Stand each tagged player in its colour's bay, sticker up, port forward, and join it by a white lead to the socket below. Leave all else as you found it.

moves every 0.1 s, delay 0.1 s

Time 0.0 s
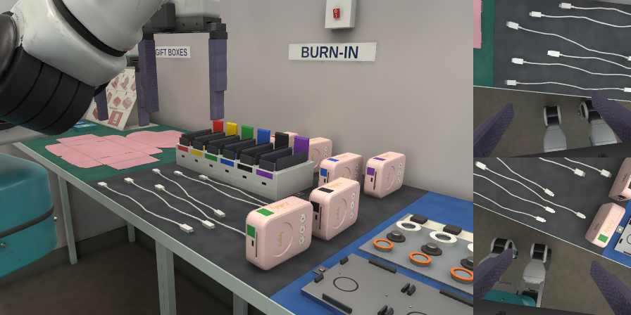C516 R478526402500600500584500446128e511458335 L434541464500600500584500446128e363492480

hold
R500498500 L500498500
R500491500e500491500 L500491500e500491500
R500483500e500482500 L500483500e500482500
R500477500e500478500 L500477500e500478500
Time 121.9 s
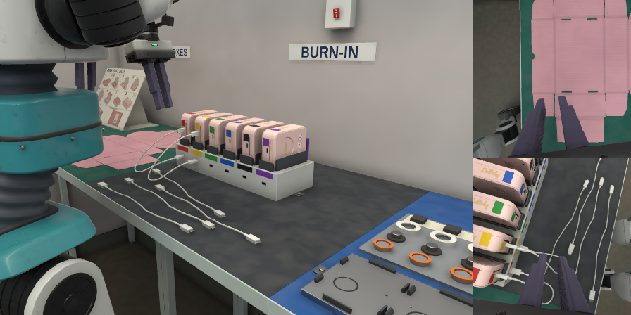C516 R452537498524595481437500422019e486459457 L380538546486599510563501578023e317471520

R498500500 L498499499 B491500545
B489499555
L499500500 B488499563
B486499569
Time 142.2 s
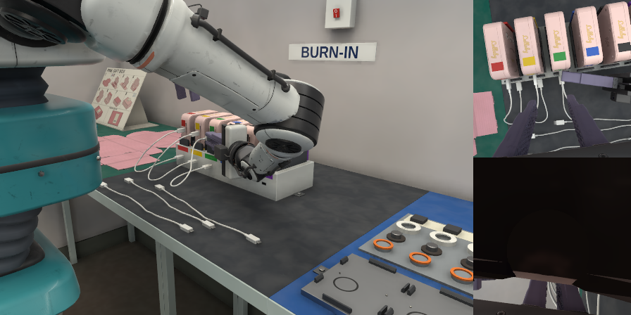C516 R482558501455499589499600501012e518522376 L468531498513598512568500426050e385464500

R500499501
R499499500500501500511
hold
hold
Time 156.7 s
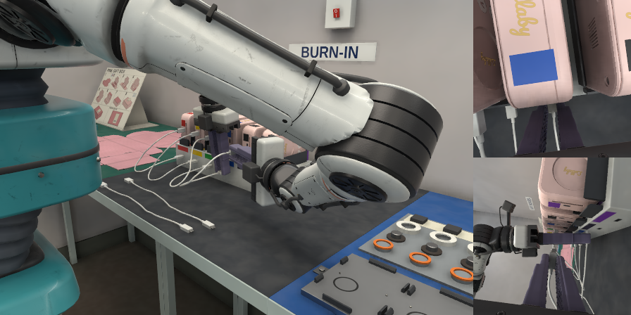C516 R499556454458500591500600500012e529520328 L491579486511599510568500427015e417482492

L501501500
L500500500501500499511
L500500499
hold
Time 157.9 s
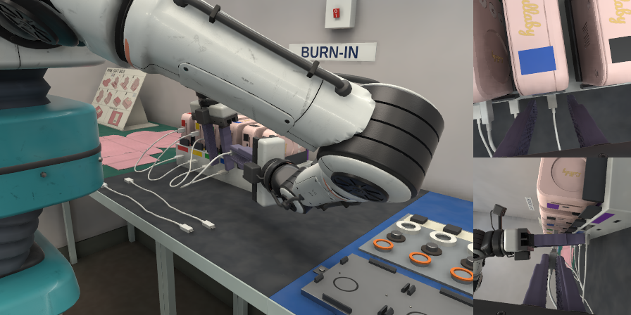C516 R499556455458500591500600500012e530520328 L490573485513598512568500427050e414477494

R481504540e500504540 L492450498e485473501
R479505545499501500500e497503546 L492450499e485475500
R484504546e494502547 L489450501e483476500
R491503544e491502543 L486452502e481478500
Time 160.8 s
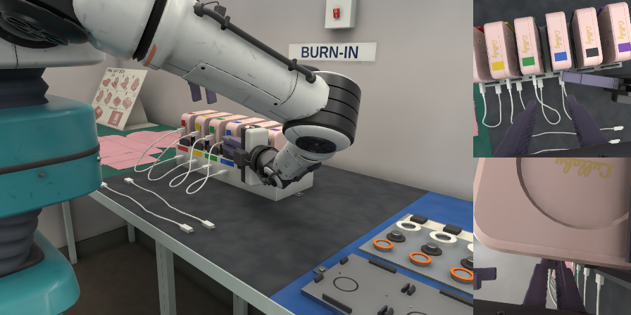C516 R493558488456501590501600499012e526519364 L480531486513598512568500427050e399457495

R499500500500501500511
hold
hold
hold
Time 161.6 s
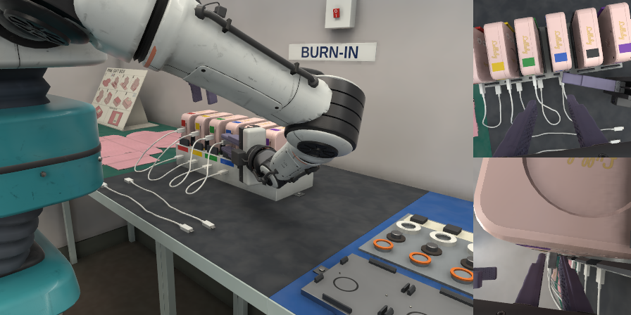C516 R493558488458501591501600499023e526520362 L480532486513598512568500427050e399457495

hold
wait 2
R506500487 L492504501500495500472
R512500474500501500496 L483509502500489500500
R513502467497501500500 L476512503500485500500
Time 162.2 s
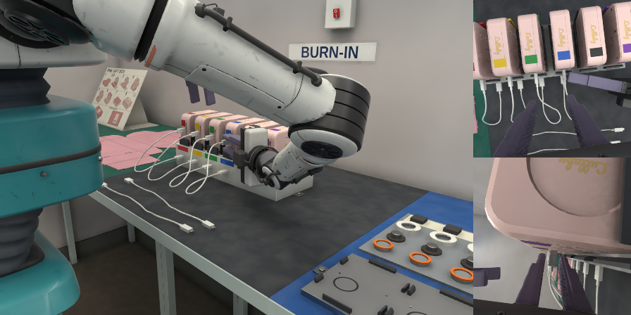C516 R495558484458501591501600499023e527520360 L478533487512598513572500431050e398457495

R509503469493501501500 L473514504500483500500
R503506476487503501500 L472515504500483500500
R497508483483504501500 L472515503499483500500
R494508485482504502500 L472514504500482500500
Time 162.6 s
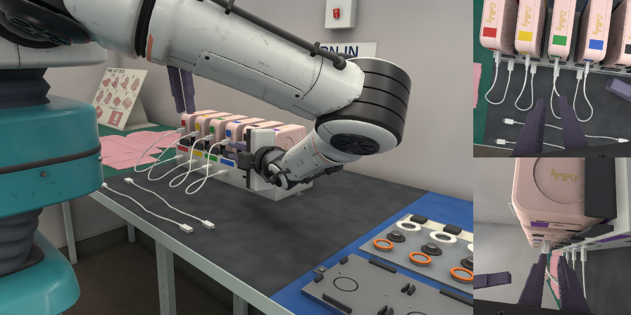C516 R498560472462514591499599485019e532515347 L466539488509598515587500450022e390458497

R495508486482504502500 L472514504500482500500e484501502
R495508486482505502500 L472515503500482501500
R495509487482505502500 L472515503500483501500
R495509487482506501500 L472515503500483500500
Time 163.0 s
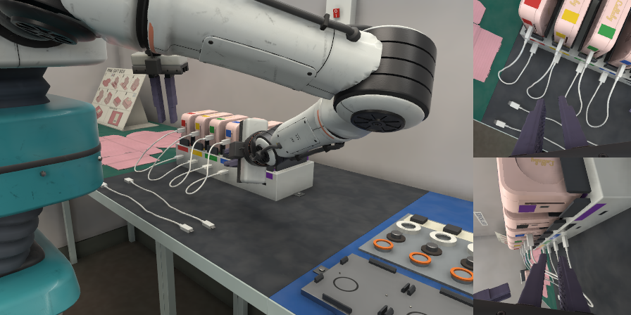C516 R495564466468537587494591459019e535508342 L454546490505598517597500476022e382459499

R496508487483506501500 L472515503499482500500
R496507486483507502500 L472515503500482501500
R496507486483508502500 L472515503500483501500
R496507486483508501500e502490509 L474516502500483500500
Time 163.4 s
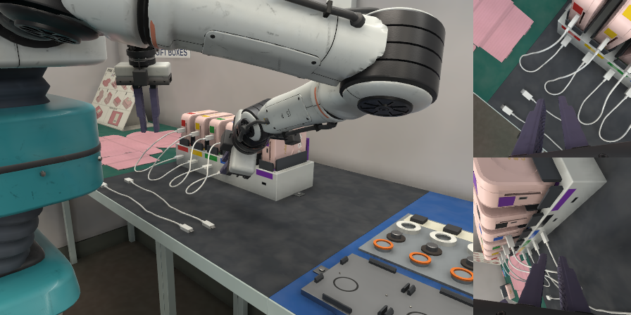C516 R494567460475558577486577438019e536504342 L442552491500598518600500503022e374463500

R496506487483508501500 L476517502500482500500
R496507487483509501500 L479519502500482501500e488516503
R496507486483509500500 L482521502500483500500
R497506486484509500500 L486523501500483500500
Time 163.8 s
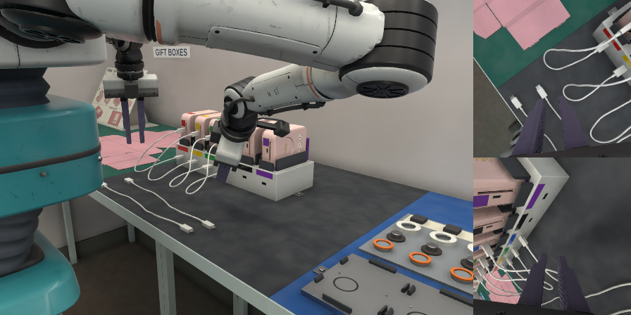C516 R492570455482574565477561424019e537500346 L432559492495598517597500526022e368468501

R497506486484510499500 L488524501500483500500e499516502
R497506486485511499500 L492526501500482500500e500520503
R496505485485511498500 L494527501500482500500
R497505485485511498500 L497525500500485500500
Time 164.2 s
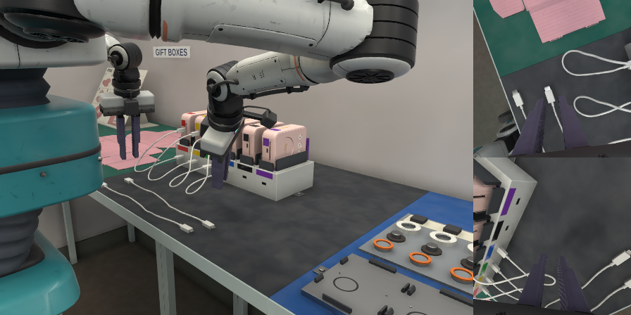C516 R490573448493589546463540416019e536497355 L427571492490598515584500554022e366475502

R497505485485511498500 L499521499500488500500
R497505484485511497500 L500512499500493500500
R496504484485511496500 L500504500
R496504484485512496500 L500500500
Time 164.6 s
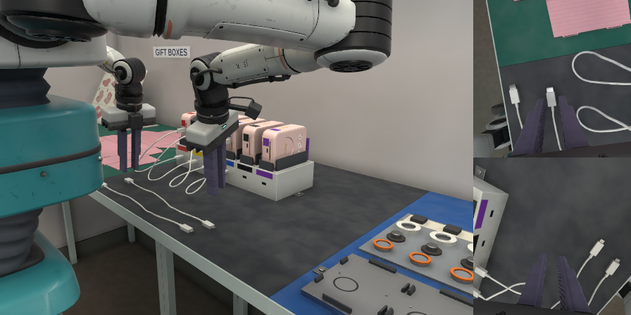C516 R489575441502597525450523416019e533495365 L426579492488598513575500566022e369480503

R496504484486512495500
R496504483486511494500
R496504483486511494500
R496504483486511494500
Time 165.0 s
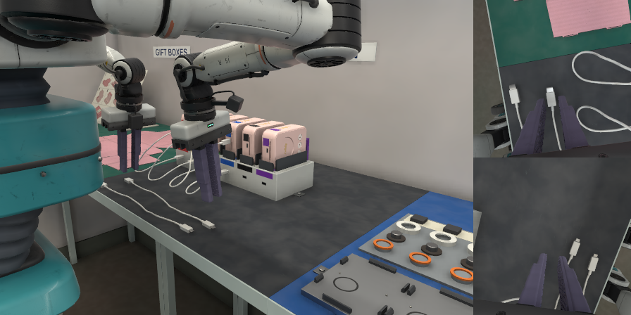C516 R487576434512599502437510423019e528494376 L426579492488598513575500566022e369480503

R495503482486511494500
R495502483487509495500
R496502486490507495500
R498502492494504497500
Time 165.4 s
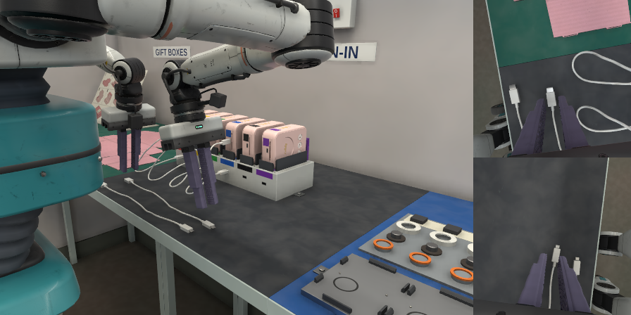C516 R485577426519596480426501432019e522495385 L426579492488598513575500566022e369480503

hold
hold
hold
R500509499500501500500 L499509500
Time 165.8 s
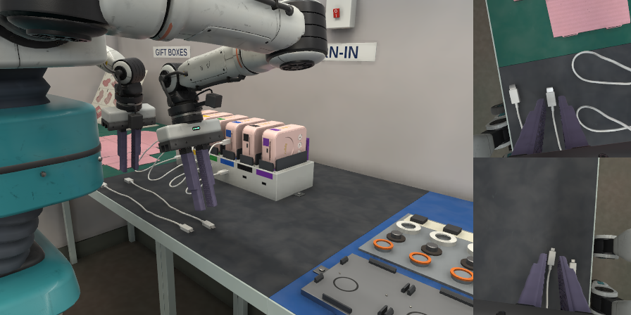C516 R485578425520595476425500434019e520495388 L426579492488598513575500566022e369480503

R501517498 L498517500
R502519499 L498519500
R501515500501500500500 L500516500
R499511500 L500511500
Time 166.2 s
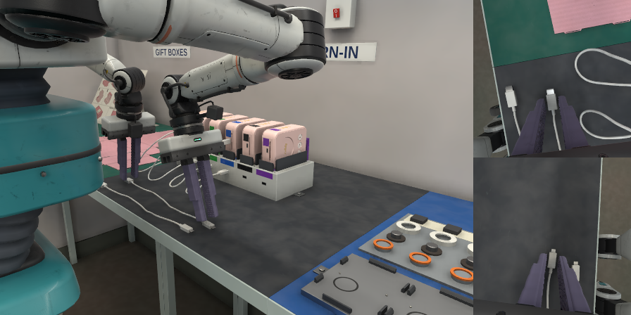C516 R485583425520595476424500435019e520498387 L426584492488598513576500566022e370482503

R500507500 L500506500
hold
R500501500
R500501500500500500481 L500502501500500500478
hold
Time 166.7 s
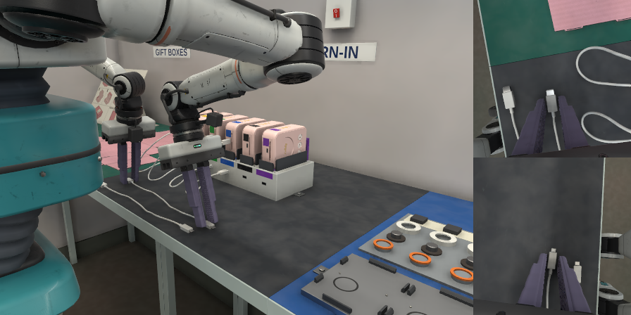C516 R485587424520595477424500435019e519500387 L426587492488598513575500566021e371484503

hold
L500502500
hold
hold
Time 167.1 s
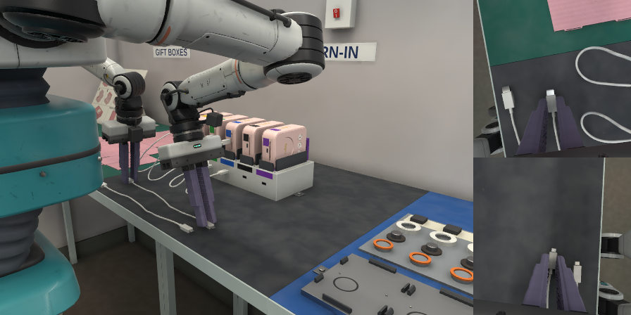C516 R485587424520595477424500435012e519500387 L426587492489598513576500566015e371484503

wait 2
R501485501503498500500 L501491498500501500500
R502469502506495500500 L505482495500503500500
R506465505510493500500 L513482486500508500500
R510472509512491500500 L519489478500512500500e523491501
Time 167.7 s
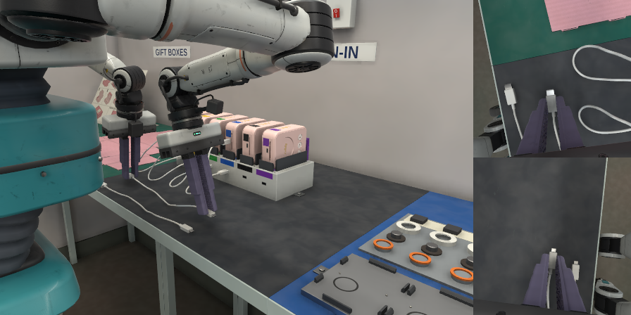C516 R486578425521596485428505431012e522496385 L427582491489598514578500563015e371482503

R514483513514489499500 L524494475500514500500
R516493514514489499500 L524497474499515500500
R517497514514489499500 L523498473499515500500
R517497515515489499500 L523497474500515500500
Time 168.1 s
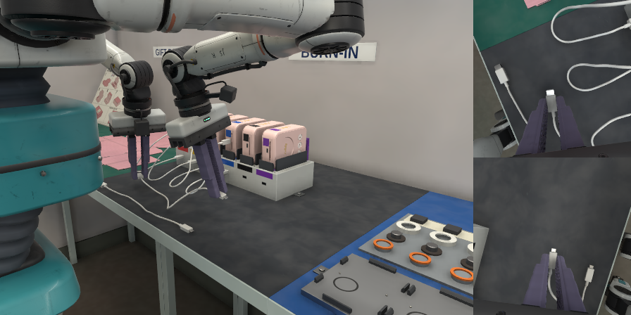C516 R492572431523597508439521423012e529489376 L437580480492598515590500545015e383480503

R517497515515489500500 L524497474500515499500
R517496514515489500500 L524497474500514499500
R516496514515490499500 L523498474500514500500
R515496514515490499500 L524497474499515500500
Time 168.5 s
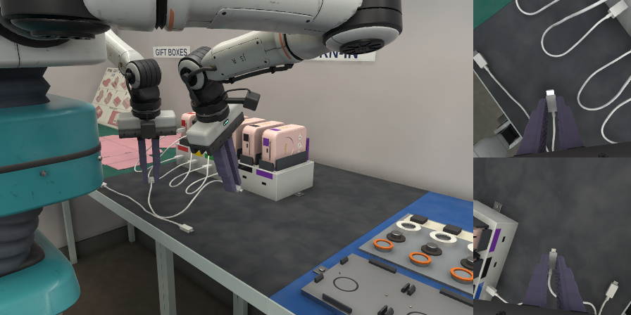C516 R499570437521592534453539421012e534489363 L448579468496598517597500524015e397480501

R515496514515489500500 L524497474499515500500e530498489
R515495513515489500500e506503466 L524497474500514499500e530497488
R514495511515489499500 L523497474500514499500e530499485
R512495510515489499500 L523498474500515500500
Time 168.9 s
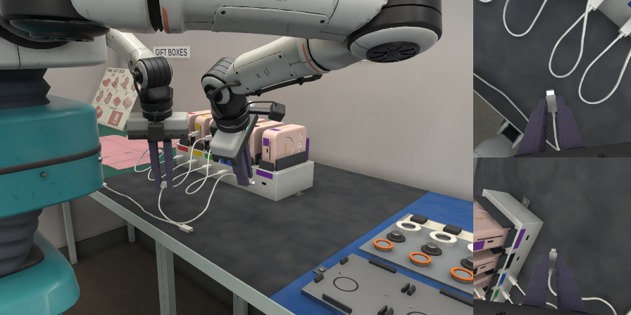C516 R505569442515583553464555424012e538491348 L457578458499598517600500504015e410480496

R509495508515489499500 L523498475500515500500
R508495506515490500500 L524498478500515500500
R506494505515490500500 L524498485499514500500
R504493504515489500500e494518468 L523499492499514499500
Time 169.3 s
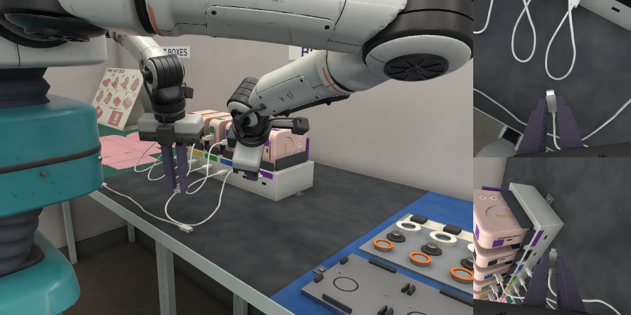C516 R510566446505567574478573436012e538494334 L468577446503598517598500479015e422480489

R502493501515489500500e491522468 L523500501500515499500
R502493499516490500500e489523470 L524502509500515499500
R501493498516490499500e488523474 L524503517500514500500
R500494498515490499500 L523503523500514500500
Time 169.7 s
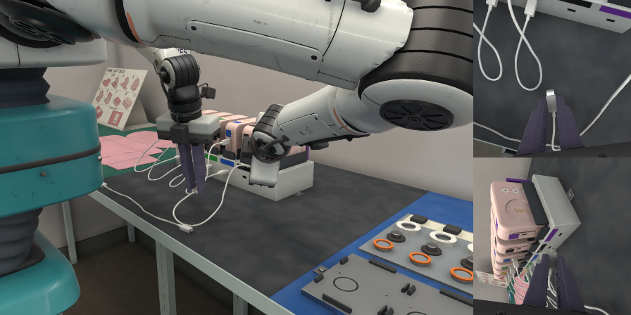C516 R511563446492548587488586451012e534503321 L479577448507599515591500458015e425480487

R499493498515490500500 L523503526500515500500
R499493497515489500500 L522503527500515499500
R500493496515489500500 L522503528501515499500
R500493496516490500500e498506502 L523503527501514500500
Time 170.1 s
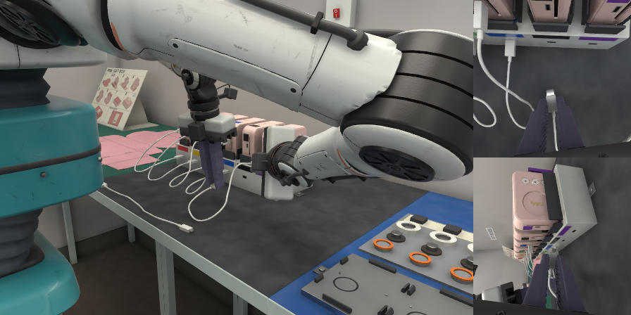C516 R511560445478528593496595470012e530510314 L489578459511599513579499439015e424482488

R499492497516490500500e501504508 L521503524500512500500
R499492497515490500500e502505512 L519502520500509499500
R499494496513490499500e503503513 L514501515
R499494496511492499500e503502513 L510500510
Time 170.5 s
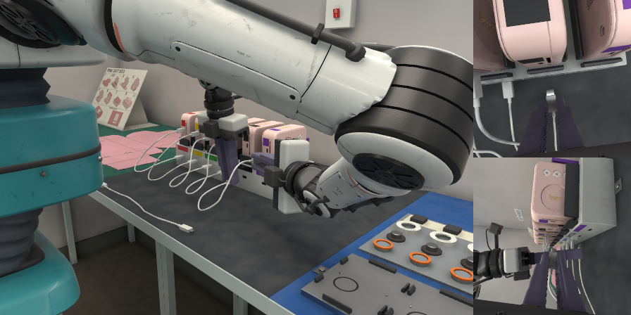C516 R511558443463507593499600492012e530513317 L497579469513598512569499427015e424484488

R499496497506496500500 L506500505500501500500
hold
R500500500
hold
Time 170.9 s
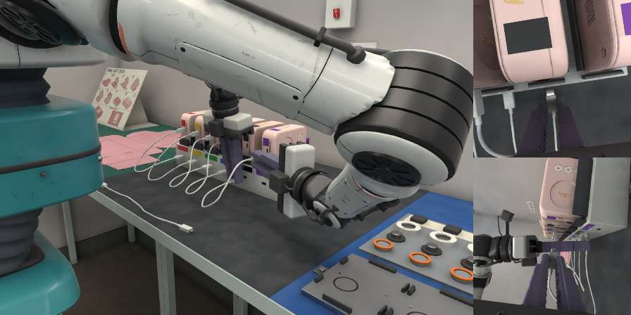C516 R510556442458500591500600500012e531513320 L499579471513598511568499426015e425485487

hold
L501500502501499500500
L503499503
L504499503
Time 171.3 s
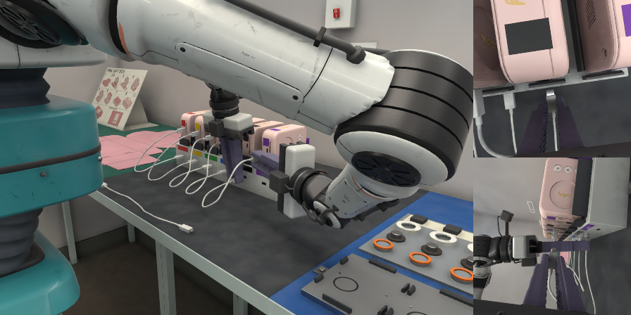C516 R511556442458500591500600500012e531513320 L500579471513598512568500427015e425485487

L505500504
L505501504
L505500505
L507501507
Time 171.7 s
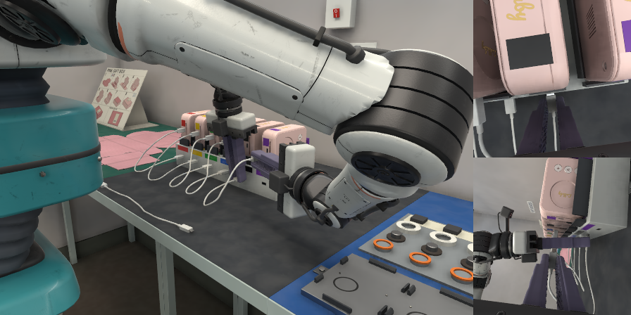C516 R510556442458500591500600500012e531513320 L501579472513598512568500427015e426486486

L509501509
L510501510
L510501510
hold
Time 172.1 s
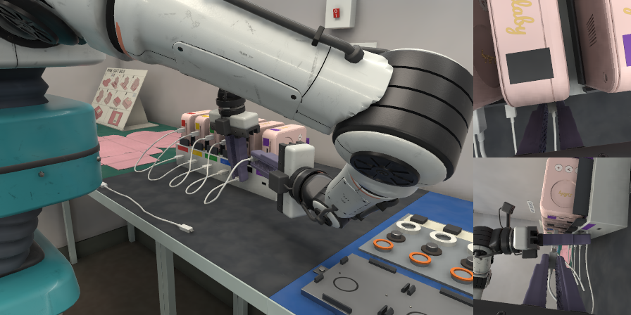C516 R510556442458500591500600500012e531513320 L502579473511599511568501427015e427486485

L510501510
hold
hold
L506501506
L502501502
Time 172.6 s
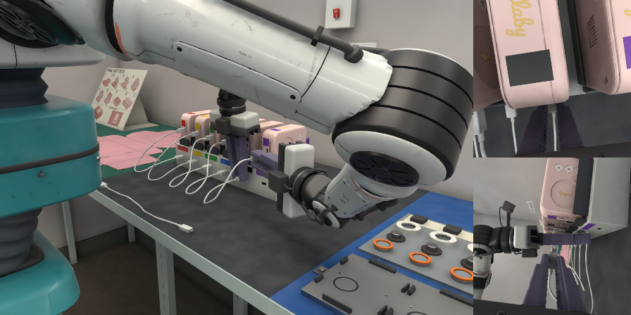C516 R510556442458500591500600500012e531513320 L502579473510599511568501427015e428487485

L501501501
L500500500501500499511
L500500499
hold
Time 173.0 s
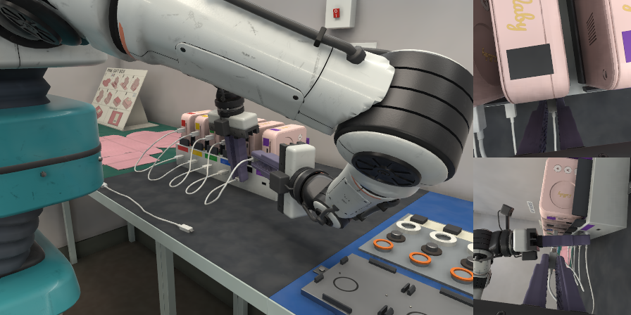C516 R511556442458500591500600500012e531513320 L502579473513598513568501427015e427486486

hold
hold
hold
L499498501500500500524
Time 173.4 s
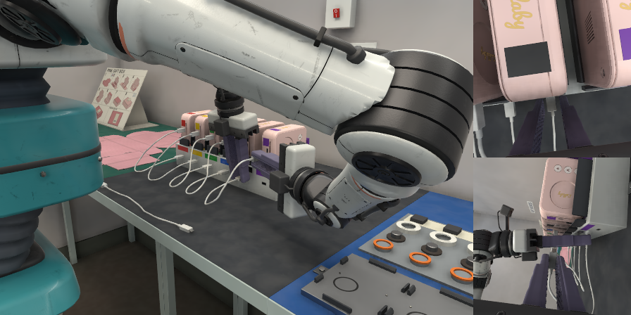C516 R511556442458500591500600500012e531513320 L502579473513598513568501427026e427486486

L498485500
R499500502 L497470498
R492501514e503502515 L495458497
R485503529500499500500e505503529 L492452498
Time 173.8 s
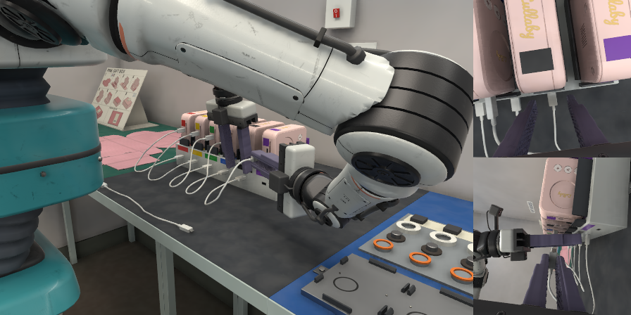C516 R510556442458500591500600500012e531513320 L502572473513598513568500427050e425482487

R480504540e504504539 L492450499
R479504544e501507542 L491450499
R483504546e498508542 L489450500
R489504544 L486452502
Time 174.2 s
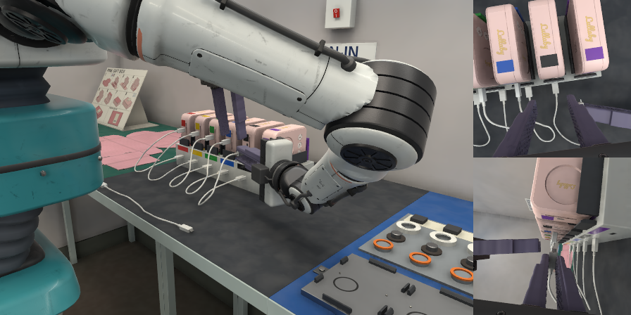C516 R502558461457500590500600500012e532515336 L498548472513598513568500427050e420470489

R500502533 L486460504
R508501521500500501500 L487470504e486483502
R507500510 L492483502
hold
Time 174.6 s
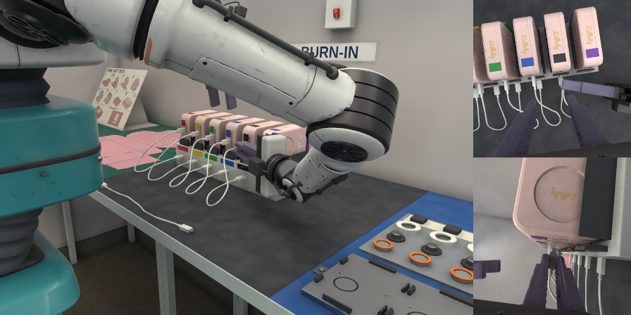C516 R502559473457500590499600500012e530518350 L492533473513598513568500427050e413461490

R500500499500501500500
hold
hold
R502500501
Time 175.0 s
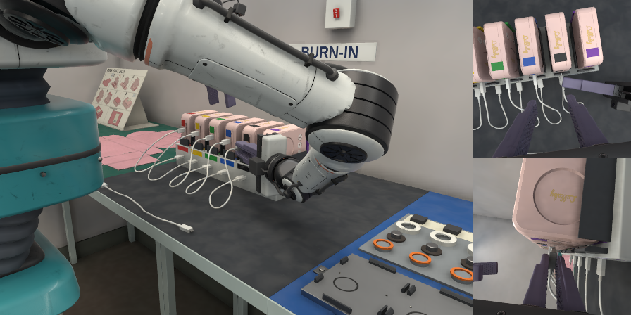C516 R502559474458499591499600500012e530518350 L492532473513598513568500427050e412460490

R503500501500500499500
R503500502e502494505
R503500503e502493507
R504499505
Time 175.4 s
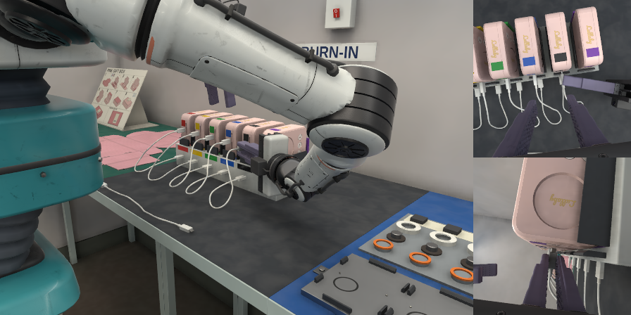C516 R503559474458500591500600500012e531517351 L492532473513598513568501427050e412460490

R506500505
R509500506
R511500508
R514500511
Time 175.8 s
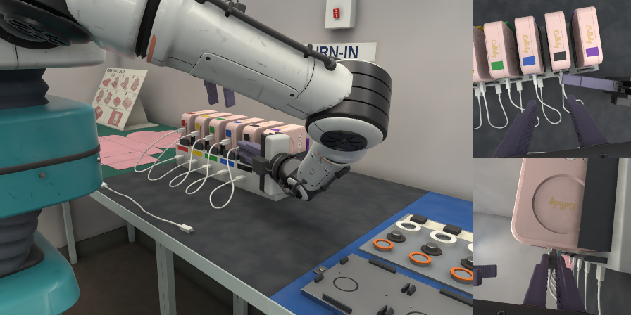C516 R503559475455499589500600501012e531516354 L491531473513598513568501427050e412460490

R516500512 L501501502
R514501511
hold
hold
hold
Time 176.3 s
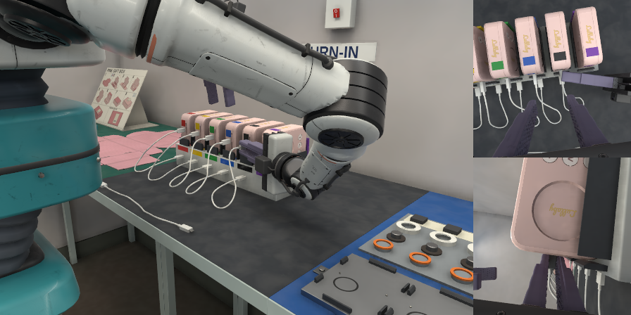C516 R505558476455499589500600501012e530515356 L491531473513598513568501427050e412460490

R507500505
R502500502
R500499501
R499500500499502500511
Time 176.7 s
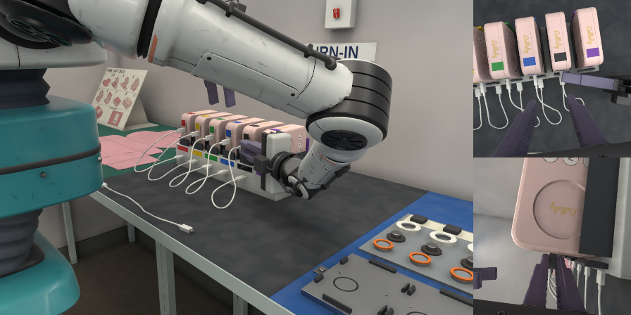C516 R504558476457500590500600500012e531515354 L492532474513598513568500427050e412460490

hold
hold
hold
hold
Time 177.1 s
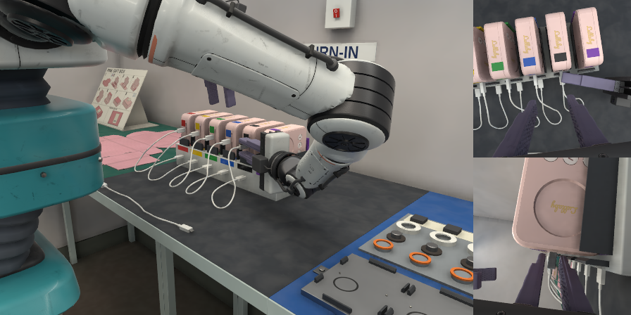C516 R504558476458500591500600499023e531516353 L492532474513598513568500427050e412460490

hold
R506500486 L489505502500494500472
R512500473500500500496 L477510503500488500500
R511499467497502500500 L468513504500484500500
R503498469493504500500 L465514505500483500500
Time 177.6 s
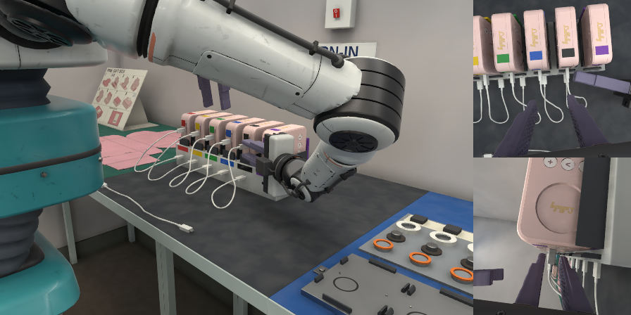C516 R506559472458501591500600499023e532514348 L488533474512598513573501431050e409460492

R494498475488506500500 L463516506499482500500
R486498482485507501500 L463516505499482500500
R483498485483508501500 L463516505500481501500e477501507
R481499484483508501500 L463515505500481501500e479500505
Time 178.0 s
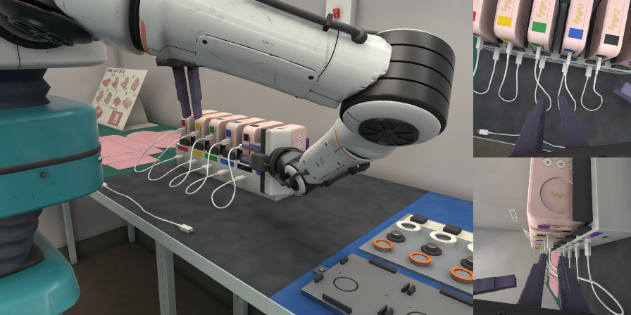C516 R505558459467515593499599483019e535508332 L471541477509598516589499455022e398462497

R480499483483508500500 L464515505500482501500
R481500483484508500500e483529476 L464515505500483501500
R484500483484509500500e487522488 L464515505500482500500
R486498485484510500500e493514499 L464516505500482500500
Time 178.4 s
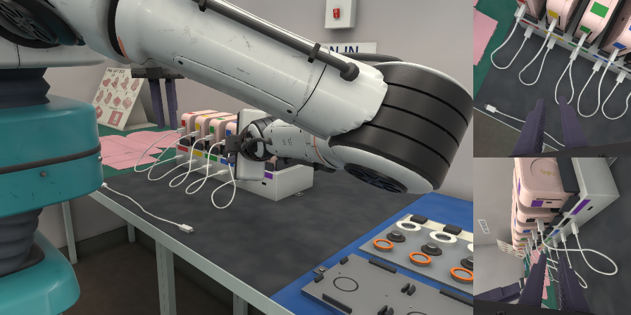C516 R496557452478539589494591459019e529516320 L455547479503598518598500481022e387463499

R485498484483510501500e497510509 L463516505500482501500
R485498483483510501500 L463516505500482501500
R484499483483510500500 L463516505500481500500
R484498483483510500500 L463516505500481500500
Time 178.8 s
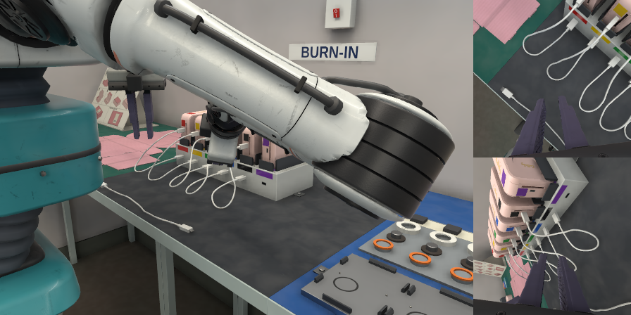C516 R490556444490560580485578439019e528521323 L439554481498598518600500509022e375467501

R484498482484510500500e503502539 L463515505499482500500
R484499481484510500500e503497544 L464515504499482501500
R484499481483511499500 L466517504500482501500
R485499482483511499500 L470520503500482500500
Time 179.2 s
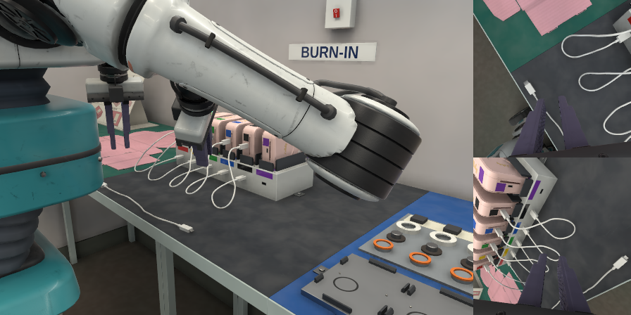C516 R482555437501577564474562426019e529522339 L423561483494599516593500537022e361473500

R487502483483511499500 L476525503500482500500e482519496
R488505484483511499500e494488548 L482528502500482501500e491518499
R490509486484511499500e497478543 L489528501500484501500e500513501
R493512488484511499500e496477537 L495525500500487500500e505508502
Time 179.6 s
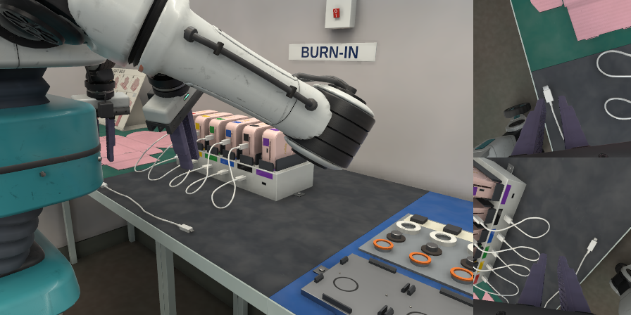C516 R476555429511590542461543418019e526521360 L412572484489599513579501561022e352480499

R495515489484511499500e494479532 L499515500500492500500
R496518491484511498500e494480529 L500505500
R498521492484511498500e493481526
R499524494484511498500e492484523
